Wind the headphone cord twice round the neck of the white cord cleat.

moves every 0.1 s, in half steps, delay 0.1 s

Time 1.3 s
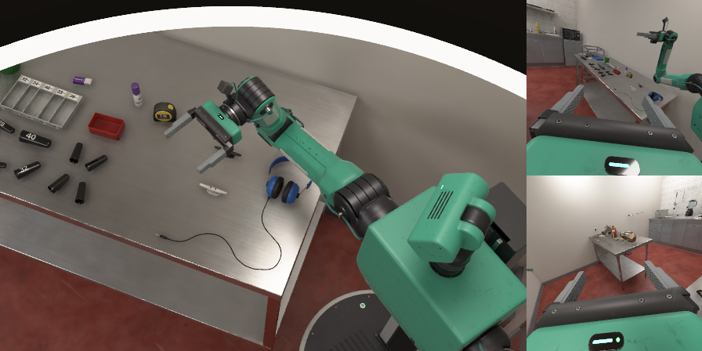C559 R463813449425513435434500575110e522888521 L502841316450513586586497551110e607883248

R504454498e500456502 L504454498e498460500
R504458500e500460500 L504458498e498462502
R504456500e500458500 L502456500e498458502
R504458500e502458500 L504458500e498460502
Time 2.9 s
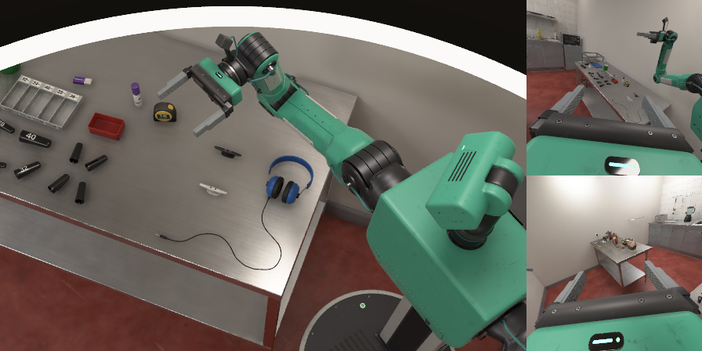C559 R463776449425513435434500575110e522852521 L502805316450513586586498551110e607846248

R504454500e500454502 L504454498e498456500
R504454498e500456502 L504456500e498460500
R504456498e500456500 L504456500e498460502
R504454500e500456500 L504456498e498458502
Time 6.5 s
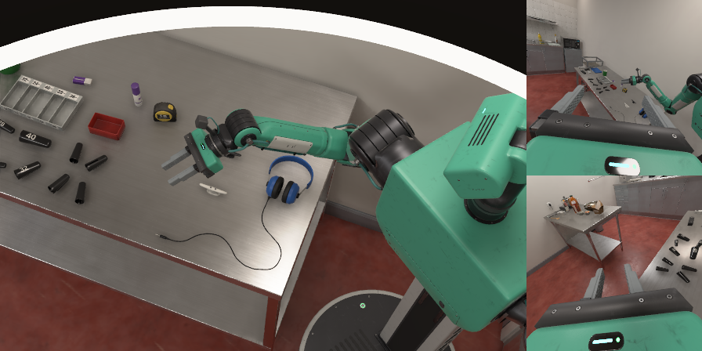C559 R451850454417541463461504592038e575874493 L502779315450513586586498551110e608819248

R486608503507510486500
R488612503507510486500
R490612506505510486500
R492612504505510486500
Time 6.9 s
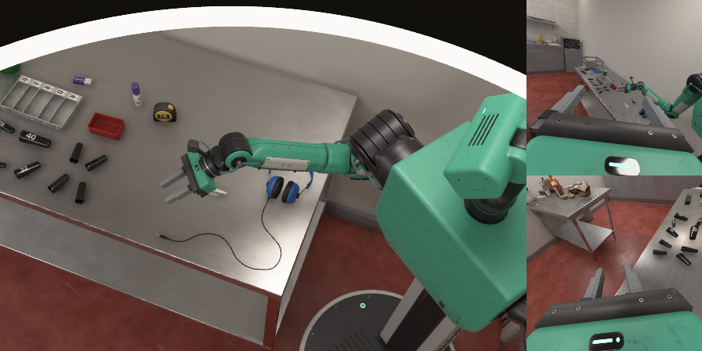C559 R448874454419551471468503595038e578878485 L502779315450513586586498551110e608819248

R494610504507510488500
R496610504507510488500
R496612502505508488500
R496610502504508490500
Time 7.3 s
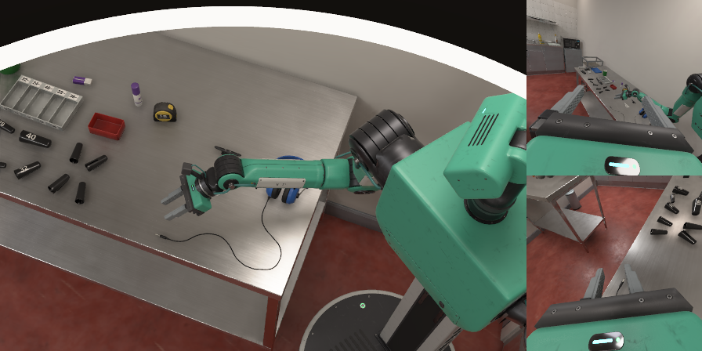C559 R446899455422559479475501597038e579881477 L502779315450513586586498551110e608819248

R496610502504506492500
R498578500504504494500
R502532500
R502502500500500500500
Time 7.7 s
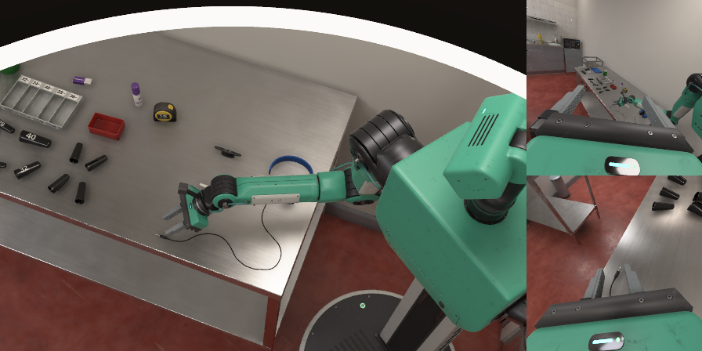C559 R444921455425564484479500598038e578883471 L502779315450513586586497551110e608819248

hold
hold
R502498502
hold
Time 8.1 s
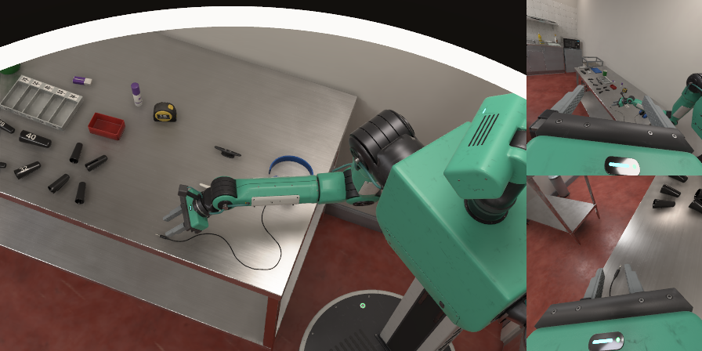C559 R444922455425564484479500598038e578883470 L502779315450513586586498551110e608819248

R502496502
hold
R504496502
hold
hold
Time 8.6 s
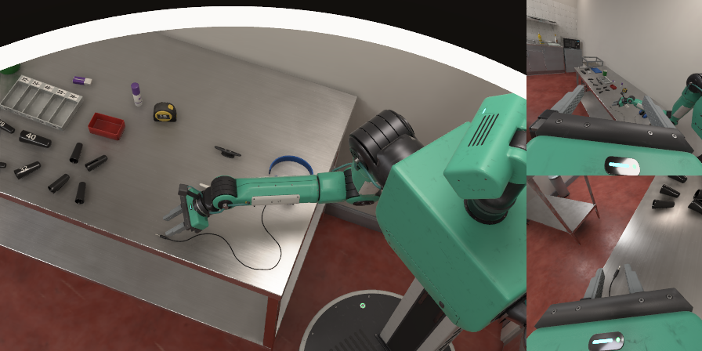C559 R445921455425564484479500598038e578883471 L502779315450513586586498551110e608819248

R488524497
R476546495
R476550495
R484546497 L502498502
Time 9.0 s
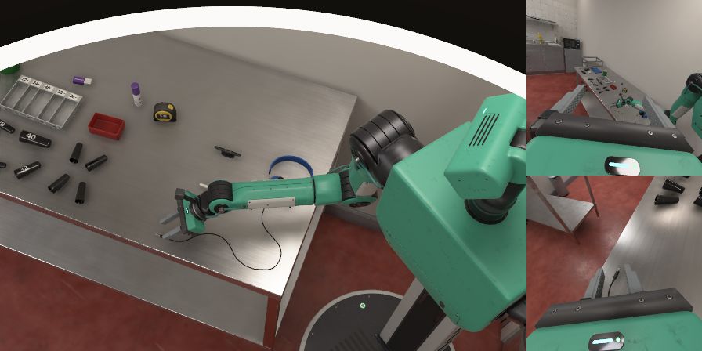C559 R441928454425564484479500598038e575884470 L502779315450513586586498551110e608819248

R490538498
R496530500
R498520500
R498514500
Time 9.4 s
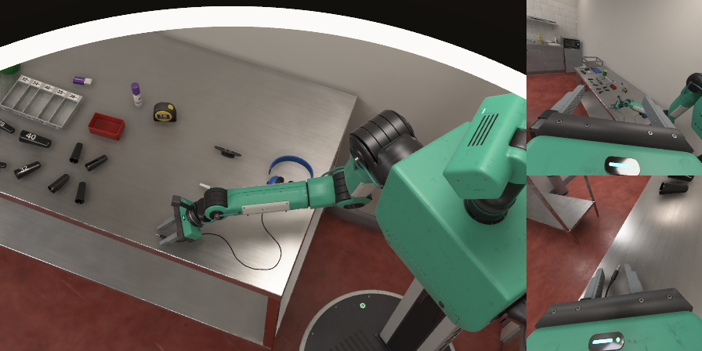C559 R439936454425564484479500598038e571884469 L502779316450513586586498551110e608819248

R498512500
hold
hold
hold
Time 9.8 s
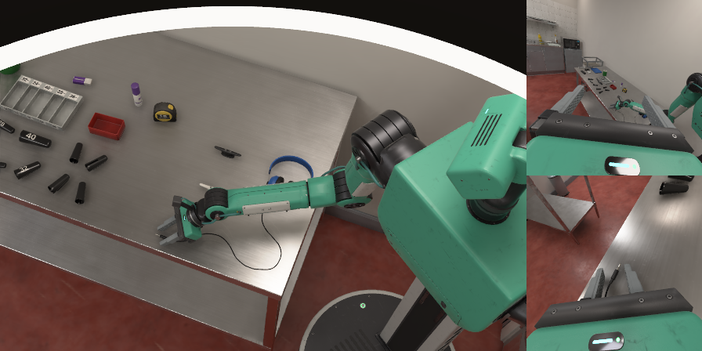C559 R439936454425564483479500598038e571884469 L503779315450513586586498551110e608819248

R498508500502502498462
R498504502
R496502506
hold
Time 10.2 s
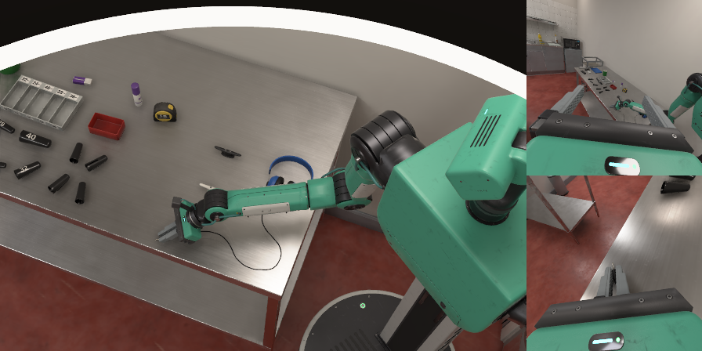C559 R439936453425564484479500598007e571884468 L503779315450513586586497551110e608820248

R500502504500500500500
hold
hold
R504502502
hold
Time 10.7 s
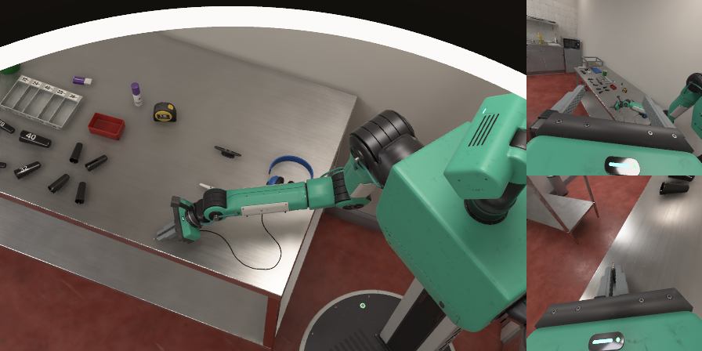C559 R438936453425564484479500598006e571884468 L502779316450513586586498551110e607819248

hold
L502498502
R500498506
R485478523500502500500
R466458546500506500500
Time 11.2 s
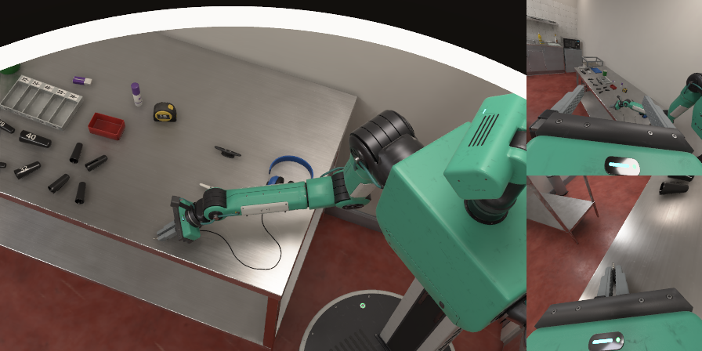C559 R438935454425564484479500598006e571884468 L502779315450513586586498551110e608819248

R447456568500510500500
R434470581502514500500
R432478593502516500500
R443484597500518502500
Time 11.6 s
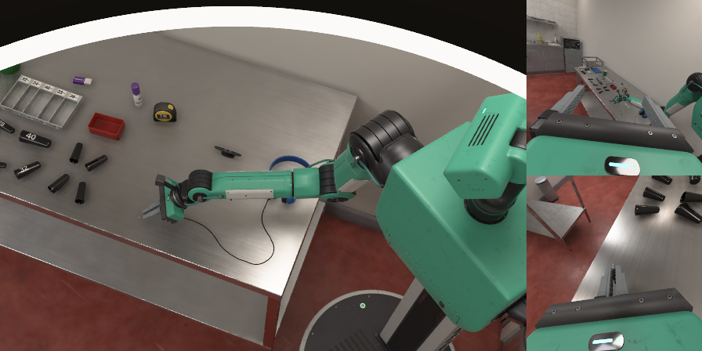C559 R425928469424564491487499599006e561882473 L502779316450513586586498551110e608819248

R461486606500518502500
R481490613502520502500
R500490618502522502500
R517492615502522500500
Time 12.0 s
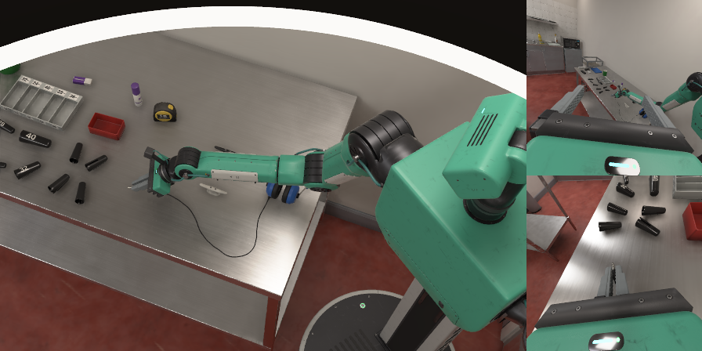C559 R418926493423563501501499600006e551879478 L502779316450513586586498551110e608819248

R531494614504522500500
R545496612504522500500
R557496605504522500500
R566494597504520498500
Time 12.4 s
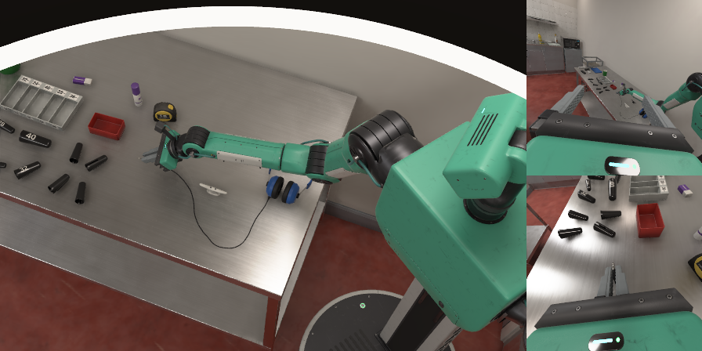C559 R425926517424563515517497599006e554877484 L502779316450513586586498551110e608819248

R578494588504520498500
R586488578504518498500
R593478564504516498500
R596464555502512496500
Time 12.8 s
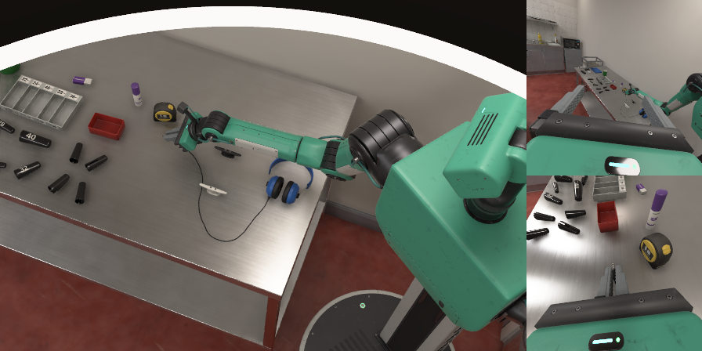C559 R441924535428564527530494595006e564877486 L502779316450513586586498551110e608819248

R588448546502508496500
R578430540500504496500
R563414531498498496500
R551404524496492496500
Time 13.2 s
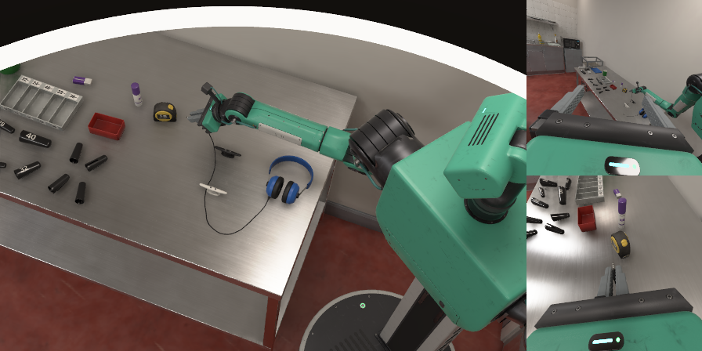C559 R459911545431566531535492593006e580875490 L502779316450513586586498551110e607819248

R545398518496486496500
R543394512496480498500
R542394506494476498500
R544392500492472498500
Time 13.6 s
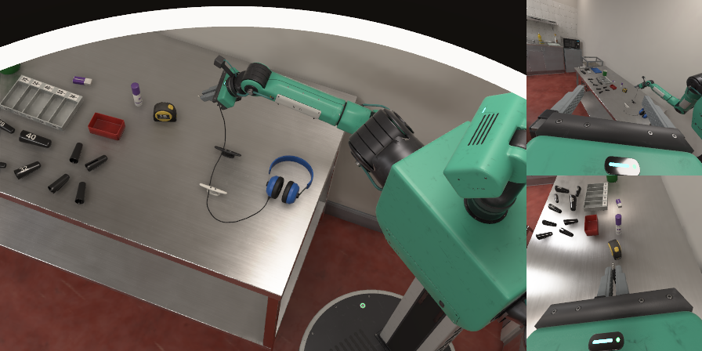C559 R469890549430568522524494597006e592865502 L502779316450513586586498551110e607820248

R549396490492468500500
R557404483492466500500e550442534
R571428471492464500500
R586452458492462500500e559484485
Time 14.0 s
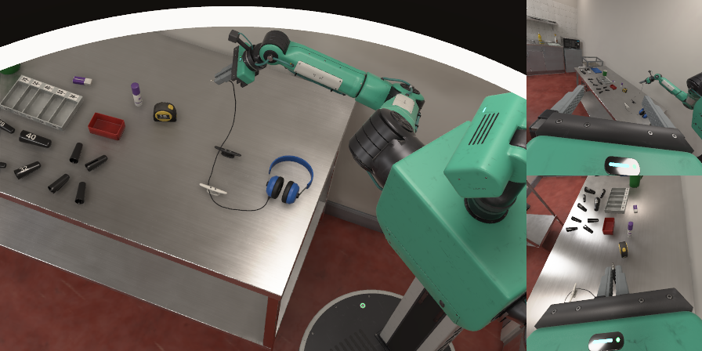C559 R480869547429570502502499600006e602851513 L502779316450513586586498551110e607820248

R595474446492462500500e554510460
R597486436492460500500e556508459
R595494428492460500500e558500461
R592498422490460498500e542514454
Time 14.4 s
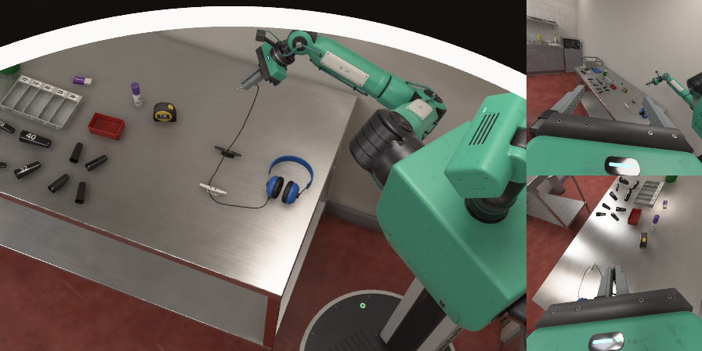C559 R500864535432570479474504597006e615849507 L502779316450513586586498551110e607820249

R584500416490462496500e534516454
R576504409490462496500e538504462
R570510405490460496500e541492470
R562514409490462494500e535490474
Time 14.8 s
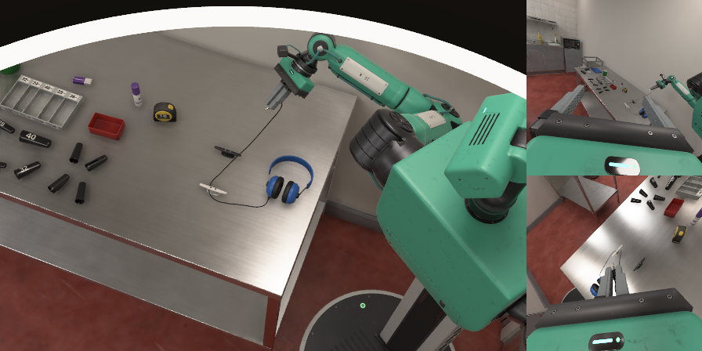C559 R517864517442570457449510586006e625851498 L502779316450513586586497551110e607820249

R539510442494476496500e519494485
R515504479
hold
hold
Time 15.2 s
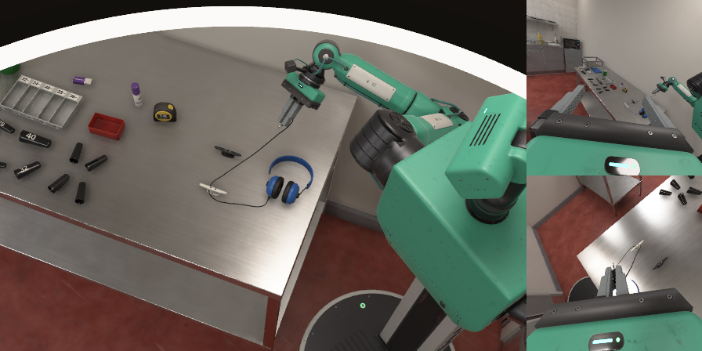C559 R524866507451570448438514577007e630850494 L502779315450513586586498551110e607820249

hold
hold
R502500498
hold
hold
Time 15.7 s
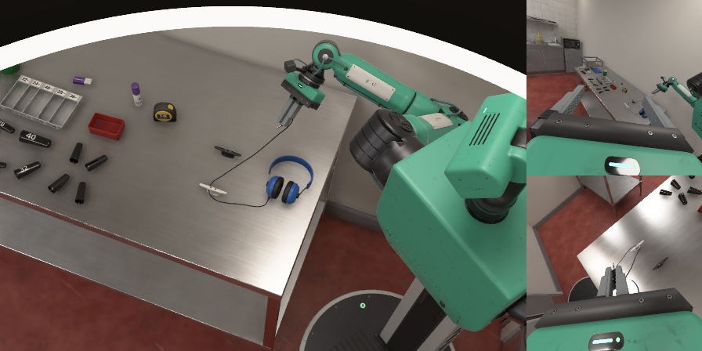C559 R524866507451570448438514577007e630850494 L502779315450513586586498551110e607819249

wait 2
R532516463496486496500
R557532427492472492500
R566540417490468490500
R564540421491466488500
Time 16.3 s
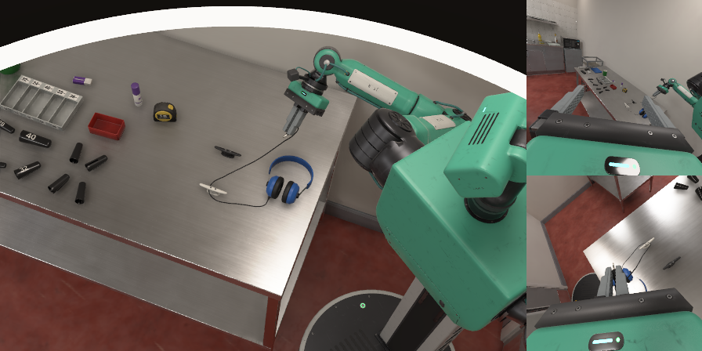C559 R529870499458569441431518570006e633849491 L502779316450513586586498551110e607820249

R564546425493464486500e515496485
R561548431493464484500e511498488
R559554433493464482500
R559560435495466482500
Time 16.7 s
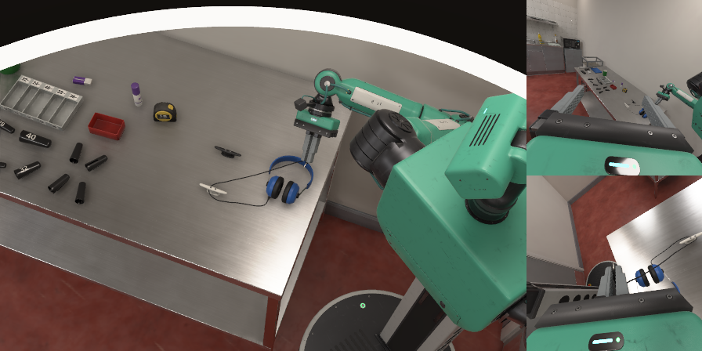C559 R542879483481569430418529550007e638848487 L502779315450513586586498551110e607820248

R557570435497466486500
R555576436497466488500
R549582440498466492500e495516486
R543588444500468496500e491520482
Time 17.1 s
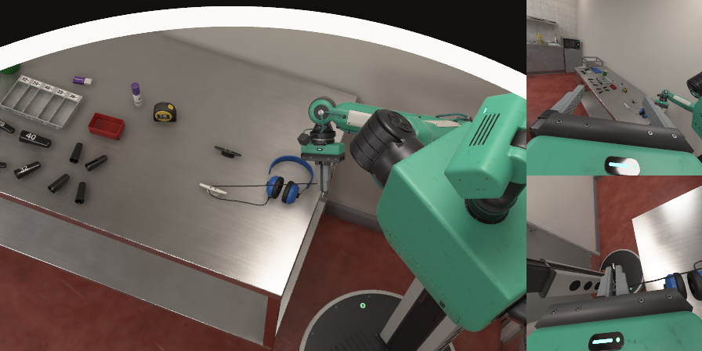C559 R554894468508567426412540527007e639848485 L502779315450513586586498551110e607820249

R536594448502472500500e491522480
R530596449502476504500e491522478
R520596451502482508500e491526474
R509594446501486512500e490528467
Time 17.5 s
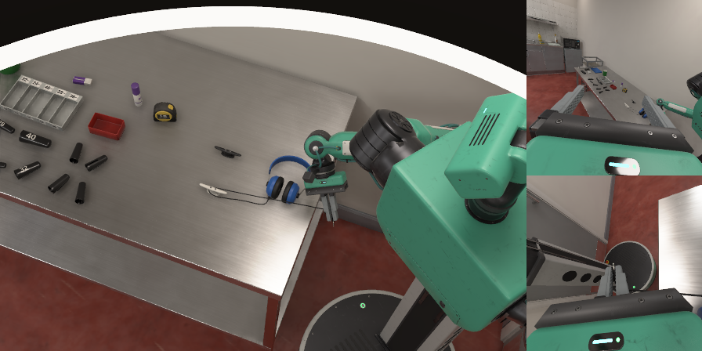C559 R562914456524566429409540508007e637853481 L502779315450513586586497551110e607819249

R489578431501492516500e486534459
R470560417501496518500e484536451
R452534410501500518500e482536447
R440512407501504516500e481536445
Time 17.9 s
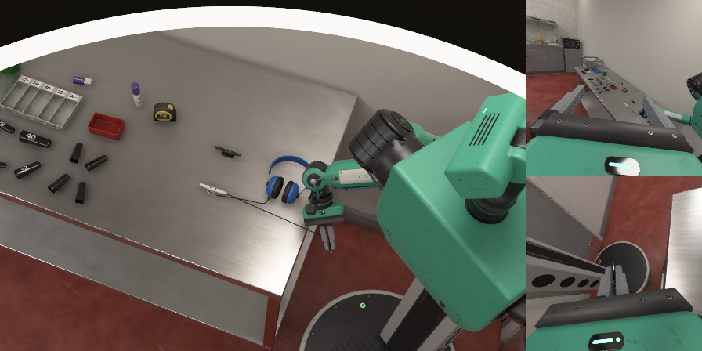C559 R560932442521569431405531501007e634860472 L502779315450513586586498551110e607820248

R430500411499510516500e476534451
R428498419499512514500e471528481
R454498452500508508500e478514503
R485498485e492504506
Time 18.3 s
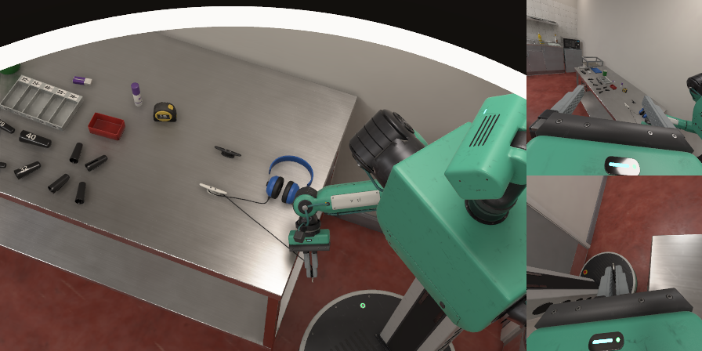C559 R546933422510571431402520506007e628867464 L502779315450513586586497551110e607819248

Re500500502
hold
hold
hold
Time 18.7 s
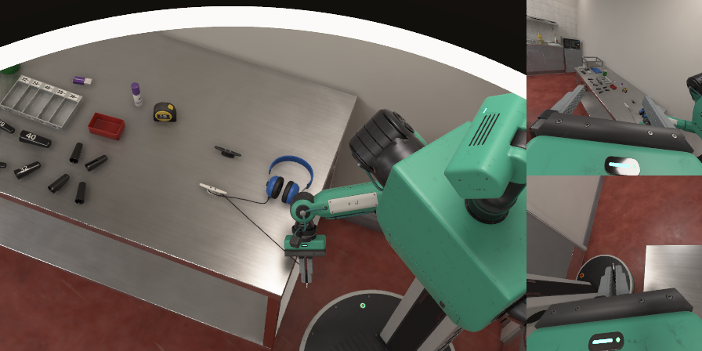C559 R544933420508571430402518507007e627867464 L502779315450513586586498551110e607819248

R459498474498508504500
R416496450498516508500e458538458
R394492445500520510500e446544447
R390486457500524510500e446540449
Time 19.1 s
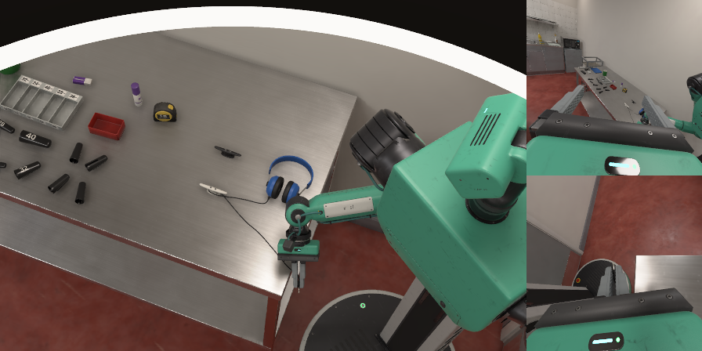C559 R535933415502571429402516513007e623871460 L502779315450513586586498551110e607819248

R387478475500528510500e444536453
R388472493500530508500e446530459
R387468509500534508500e444526465
R387466525500536506500e441524469
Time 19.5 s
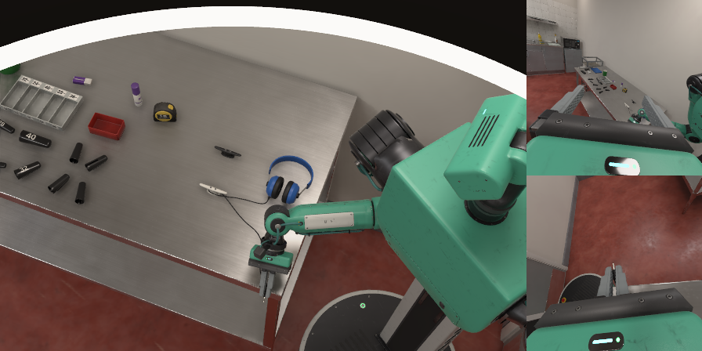C559 R511929408485570430406510531007e611879451 L502779315450513586586497551110e607819248

R390464539500536506500e441522473
R396466549500536506500e443520479
R401470561502538504500e445518483
R405474572502538504500e443514485
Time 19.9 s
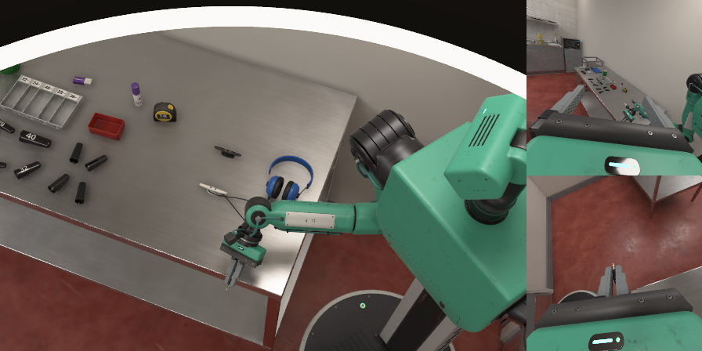C559 R487922415464569437417507555007e599884446 L502779315450513586586497551110e608819248

R408480578502538504500e443512487
R410484582502538504500e438512491
R412488586504538502500e438510491
R416490586504538502500e436506493
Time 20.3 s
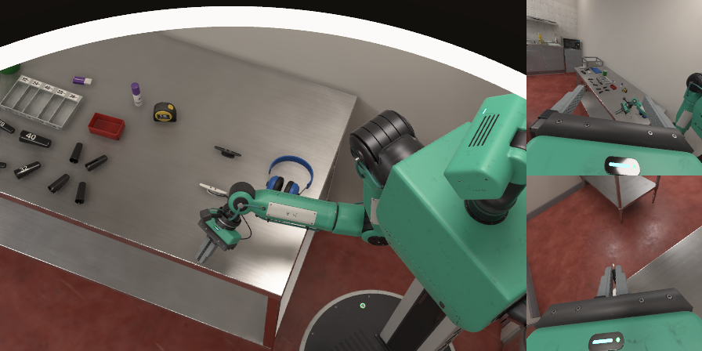C559 R467918431447568450435505576007e587886443 L502779315450513586586498551110e608820248

R416490586504536504500e434504493
R414494586504536506500e430504493
R412500584506534506500e424502492
R414506582506532506500e422498494
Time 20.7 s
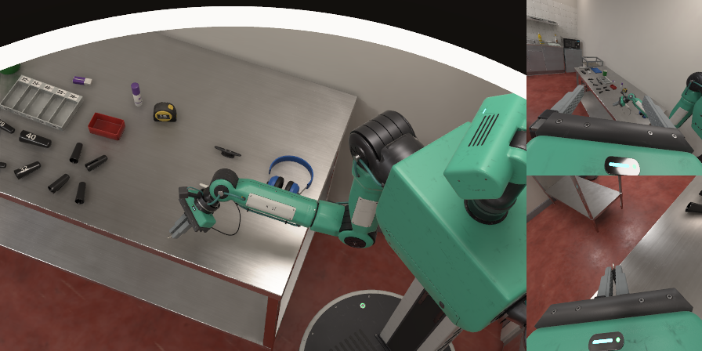C559 R447916449434568467457502590007e572888442 L502779315450513586586498551110e608819248

R414514582506530506500e422494500
R420518584506528506500e424490506
R428520593508526508500e429488515
R441518599508522508500e439488525
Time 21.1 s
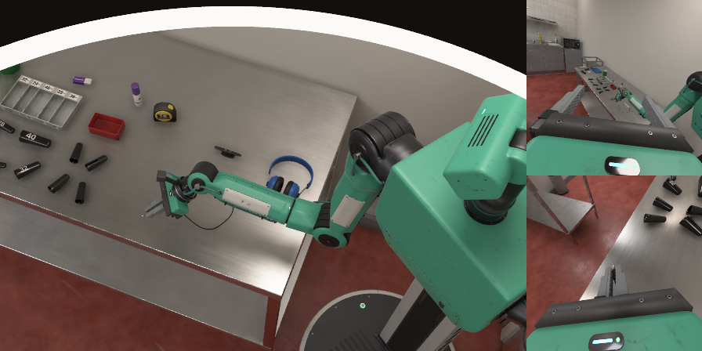C559 R431919464427566483476498597007e556887443 L502779315450513586586498551110e608819248

R461518606506520508500
R479516613506518506500
R499514616508514506500
R515510615508510506500e497492558
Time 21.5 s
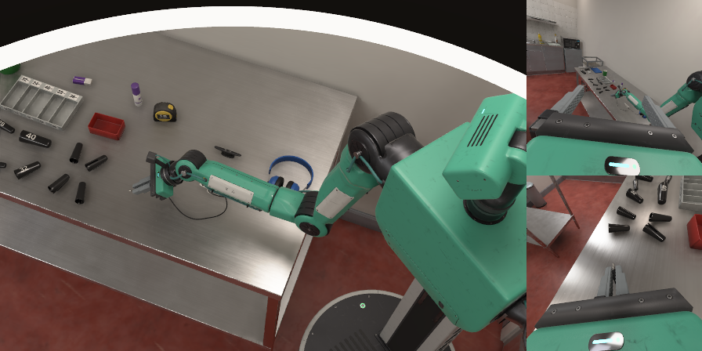C559 R419923488421561500494493600007e546884451 L502779315450513586586497551110e608819248

R533506614506506506500e511492561
R543500610504504504500e521492565
R553498603e531492566
R564496593502498502500e539492562
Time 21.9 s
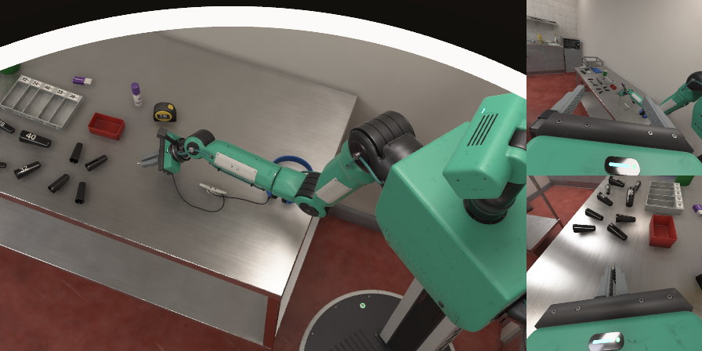C559 R424925513419558506499488599007e549882464 L502779316450513586586498551110e608819248

R576492584502494500500e551492556
R585486570500494500500e560492549
R593478560500492498500e570490543
R596468551500490498500e572488539
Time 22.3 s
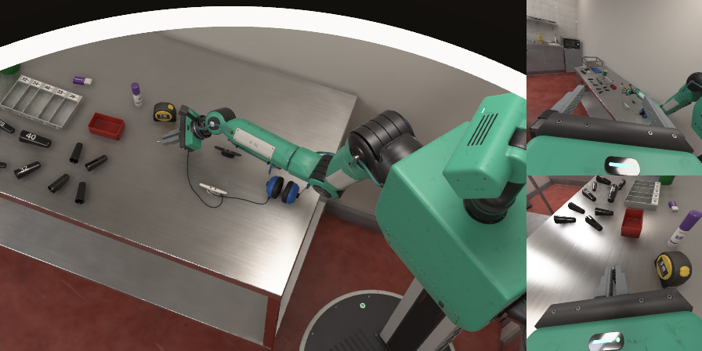C559 R439924531419558504497488599007e560881477 L502779316450513586586498551110e608819248

R596458547498488496500e572486541
R592452544498488496500e566480543
R586438538498486496500e564476543
R579426526498484496500e560472541
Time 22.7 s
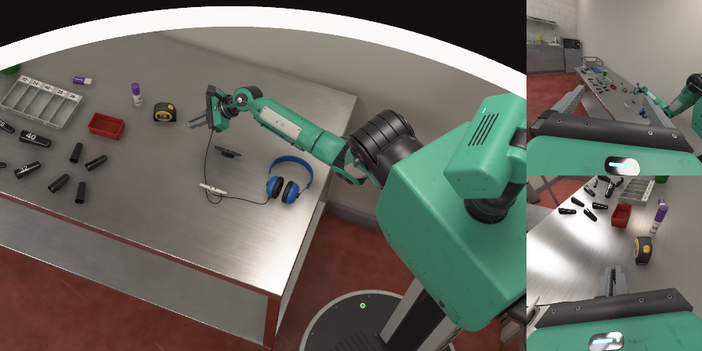C559 R459916542420560498489488599007e575878486 L502779316450513586586498551110e607820248

R564410503500482496500e554474537
R547400480500482496500e547474532
R538398462500480496500e541474530
R538402450498478496500e539474526
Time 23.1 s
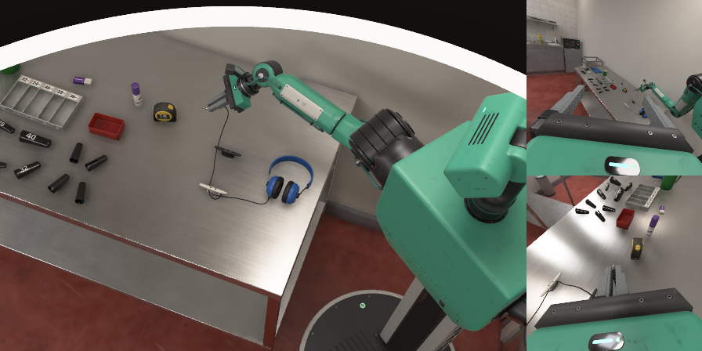C559 R473898543423563488476489597007e588872493 L502779316450513586586498551110e607820248

R551420438498476496500e547478514
R567442431500474496500e558480503
R585466432500472496500e569482489
R591484438500472496500e569484483
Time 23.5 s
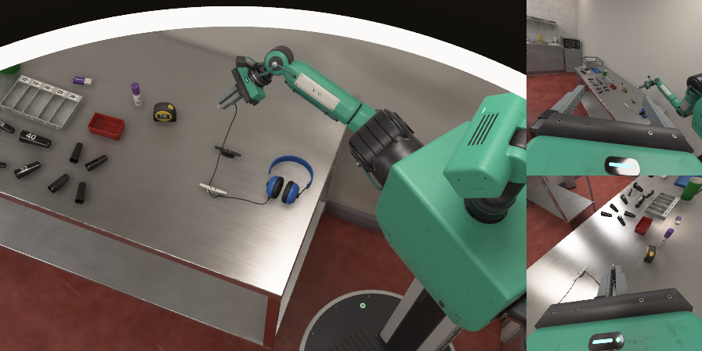C559 R483881531428565476460490591007e599867497 L502779316450513586586497551110e607820248

R562494463498482496500
R523498487
hold
R498502500
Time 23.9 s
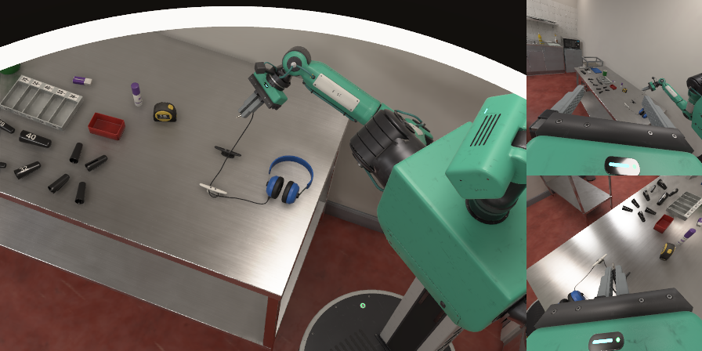C559 R496878523434567467448491585006e609864495 L503779315450513586586498551110e607820248

hold
hold
hold
R504498500
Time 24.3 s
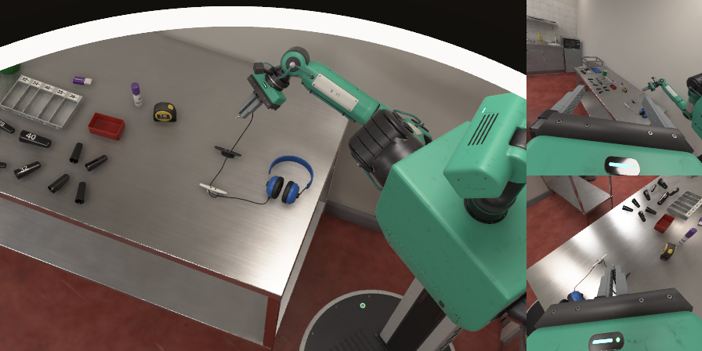C559 R496879523434567466448491585007e608864494 L502779316450513586586497551110e607820249

hold
hold
R536500462500486498500
R568504423500474496500
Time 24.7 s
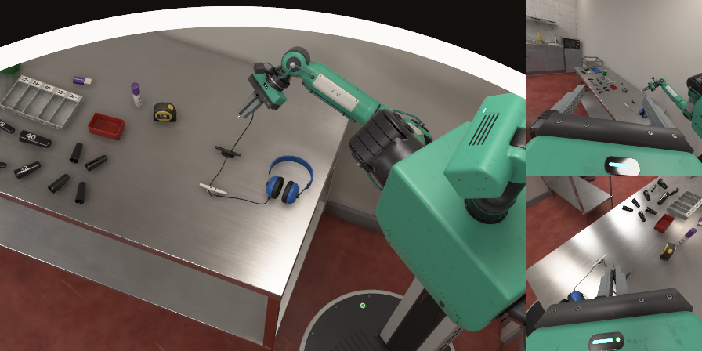C559 R496879523434567467448491585007e609864494 L502779316450513586586498551110e607820248

R582508408500466496500e562488463
R582510406500462494500e554486466
R580518406500462494500e550484468
R576528407500462492500e549482470
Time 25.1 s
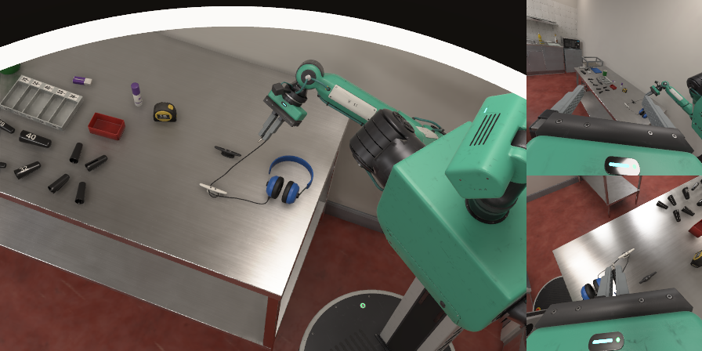C559 R513881503447570452428493569007e620862488 L502779315450513586586498551110e607819248

R572544413500462492500e541486472
R568556419500462492500e533488474
R568566421500460492500e529490473
R566568425500460492500e523490477
